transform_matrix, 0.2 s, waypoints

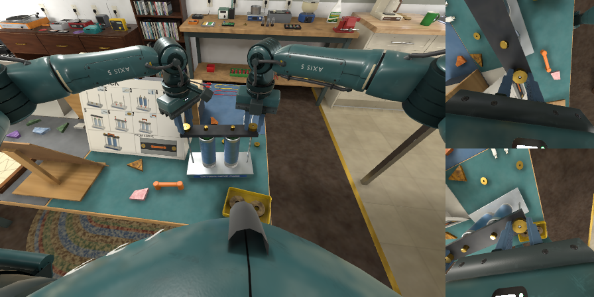R 526 -45 1018, 0 -1 -100, -13 -99 1, 28. L 503 165 1020, 1 1 -100, -86 50 -1, 27. Base. Head 6 49. Camera 107 8 1384, 66 7 -75, 10 -99 0
right matrix: 0.992 -0.129 -0.001 0.526 -0.129 -0.992 -0.005 -0.045 0.000 0.006 -1.000 1.018; gripper: 0.028
left matrix: -0.503 -0.864 0.011 0.503 -0.864 0.503 0.007 0.165 -0.011 -0.006 -1.000 1.020; gripper: 0.027
base: 0.000 0.000 0.000
head: 0.101 0.852

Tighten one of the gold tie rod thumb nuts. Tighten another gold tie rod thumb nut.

right matrix: 0.989 -0.149 0.000 0.527 -0.149 -0.989 -0.008 -0.045 0.001 0.008 -1.000 1.017; gripper: 0.017
left matrix: -0.512 -0.859 0.009 0.503 -0.859 0.512 0.006 0.164 -0.010 -0.005 -1.000 1.020; gripper: 0.018
